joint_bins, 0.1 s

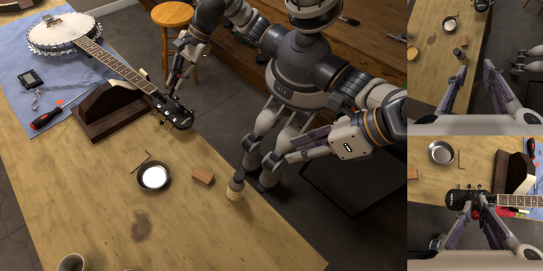R joints 158 26 70 90 -75 -84 -134, 493 -133 173, 50 -10 -86, 15 -97 20, 13. L joints 157 54 75 75 -47 -94 129, 443 265 222, 25 -50 -83, -96 -21 -17, 35. Torso joints 398. Camera 780 350 670, -37 -45 -81, -77 63 0

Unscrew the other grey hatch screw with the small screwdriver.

128 130 129 132 125 129 130 0 128 128 128 128 128 128 128 74 128
